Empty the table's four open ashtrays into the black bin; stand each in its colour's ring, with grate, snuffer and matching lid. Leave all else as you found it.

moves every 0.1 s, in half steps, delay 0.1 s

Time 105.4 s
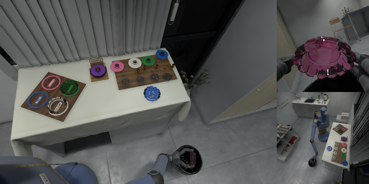C559 R648883307598481500508540409115t500432678i515567678m485572679e537782260

R485486505497500474500
R494488501499500486500
hold
hold
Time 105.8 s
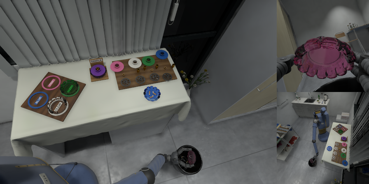C559 R646881308595469501513537408115t500432678i515567678m485572679e530791263

hold
hold
R500492498
R502490498
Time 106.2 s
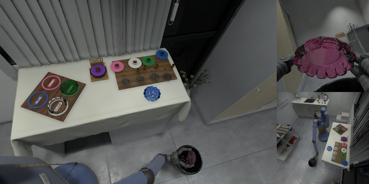C559 R647881308595469501513538408115t500432678i515567678m485572679e530791263

hold
hold
hold
R502488500501500506500
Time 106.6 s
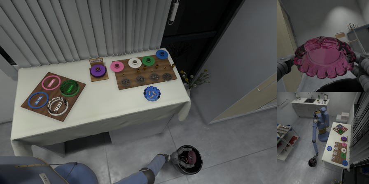C559 R647881307595469501513538408115t500432678i515567678m485572679e530790263

R506482499503500514500
R513472495505502527500
R517466495508502539500
R525454493512500549500
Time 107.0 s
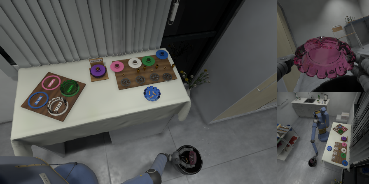C559 R649878307599487499504543410115t500432678i515567678m485572679e544773257

R529452492513500556500
R529446490514502562500
R525440491517502564500
R520434490521500563500
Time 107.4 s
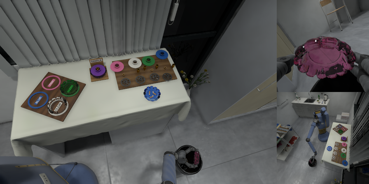C559 R655870305596529498483550415115t500432678i515567678m485572679e559746236

R506424487528500560500
R484410483537504552500
R469398480544506546500
R459390480547506544500
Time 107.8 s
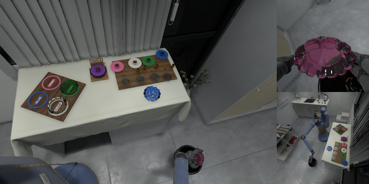C559 R652855302578562508461559430115t500432678i515567678m485572679e563729208

R455386476551508543500
R449380478554510544500
R442374477556510546500
R433372483552506545500
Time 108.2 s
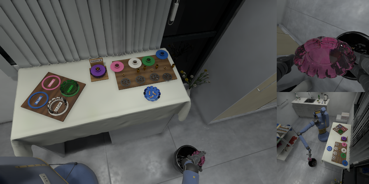C559 R641832298558576530437565458115t500432678i515567678m485572679e558719176

R427374492543504540500
R420378506534500536500
R411384516527498533500
R407390523518494529500
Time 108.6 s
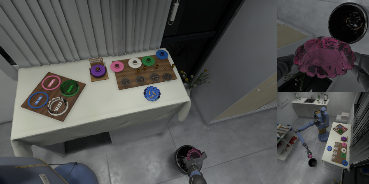C559 R625808299538578550420555475115t500432678i515567678m485572679e552714158

R404396529511490526500
R403398534507488523500
R401400536504488522500
R401400536504488522500
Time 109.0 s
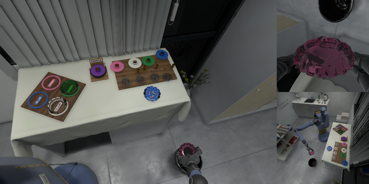C559 R605788305522580557414543473115t500432678i515567678m485572679e550712154

R400402538504488522500
R398400539504488522500e505478515
R400402538504488522500e507476517
R399398536504488522500e508478521
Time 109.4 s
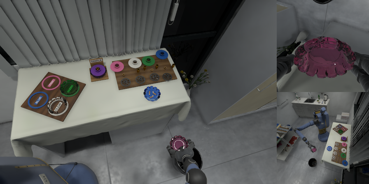C559 R584769313506579561411531467115t500432678i515567678m485572679e551708157

R399402536504488522500e511486522
R400400538504486522500e512482528
R400404538504486522500e512478528
R400402538504488522500
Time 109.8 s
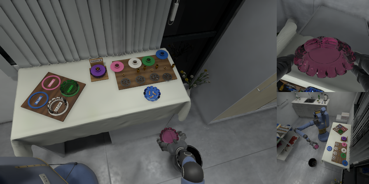C559 R563750321489577563410519461115t500432678i515567678m485572679e553704162

R398400539504488520500
R396408539504488520500
R390414542504486518500
R385424545501486516500e514474550
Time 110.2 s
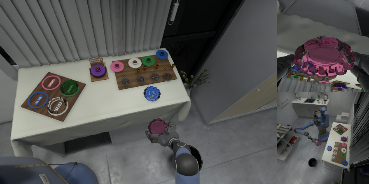C559 R542732329474573563412509454115t500432678i515567678m485572679e556699171

R381434548500486512500e515472554
R376444553500486510500e515472564
R374456556500488508500e514472571
R372470556499488504500
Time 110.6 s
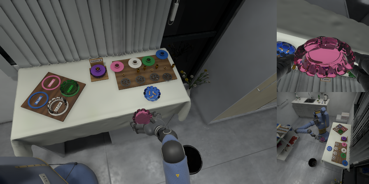C559 R517721340464572560416502447115t500432678i515567678m485572679e559692185

R373478558498486500500
R371488558498486498500
R369492561497488496500e503466609
R369496561495488495500e499460616
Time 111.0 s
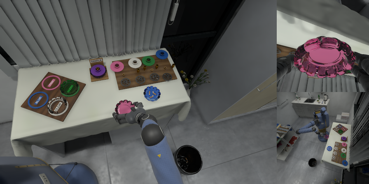C559 R490719353460573555421502439115t500432678i515567678m485572679e562685208

R373496558495488495500e493464620
R371496560497488496500e486468625
R373498558497488496500e480470624
R373496558495488497500e470466628
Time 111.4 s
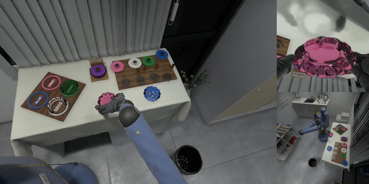C559 R464719365458577548426502433115t500432678i515567678m485572679e558676236

R371496558495488497500e461466632
R371496560497488495500e453464632
R373496558497488495500e446468629
R373496558497488496500e438472627
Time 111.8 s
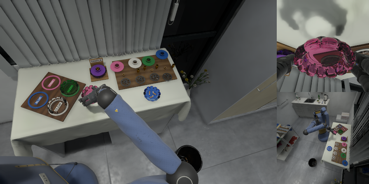C559 R437720378457580542433502426115t500432678i515567678m485572679e548667265

R371496558497490496500e429472624
R371496560497490495500e422470620
R373496560497488495500e415472615
R373498558495488497500e410478610
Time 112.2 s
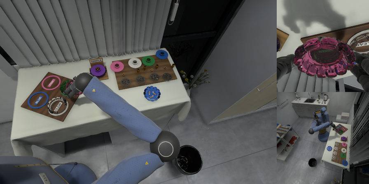C559 R411720391457583535439502421115t500432678i515567678m485572679e530660292

R373498558495490497500i500486500m500489501e404478603
R375496558497490496500e397480598
R375496558497488495500e392480591
R388496551497490496500e399486577
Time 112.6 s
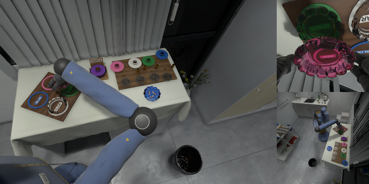C559 R384720404456586528446500416115t500432678i515567678m485572679e507655313

R405498543499492496500e412488560
R433494532500496498500e439494541
R457494521500498500500e464498523
R481496508502498500500
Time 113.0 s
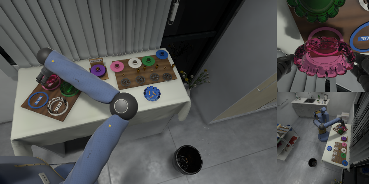C559 R369721411457587525450499414115t500432678i515567678m485572679e492652323

R494496501
hold
hold
R500496498
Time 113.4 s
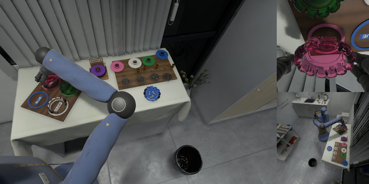C559 R368721411457587525450501413115t500432678i515567678m485572679e491652324

hold
hold
R498500498
hold
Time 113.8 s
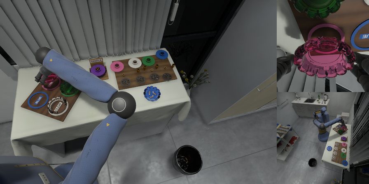C559 R368721411457587525450501413115t500432678i515567678m485572679e492652324

hold
R500494498
hold
R498496498
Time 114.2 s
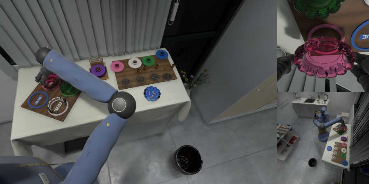C559 R368721411457587525450501413115t500432678i515567678m485572679e492652324

R494504499
R490516502
R480536504
R473554507
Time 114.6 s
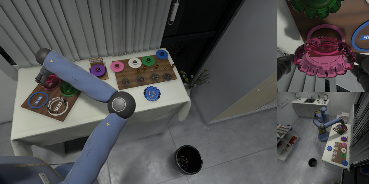C559 R367725412457587525450501413115t500432678i515567678m485572679e491654326

R471566506
R474566505
R484550503
R494530499
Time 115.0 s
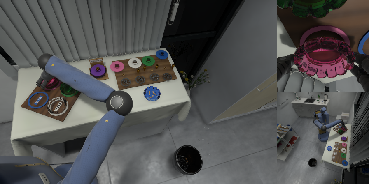C559 R362739413457587525450500413115t500432678i515567678m485572679e488663331

R498516498
R500512498
R498506498
hold
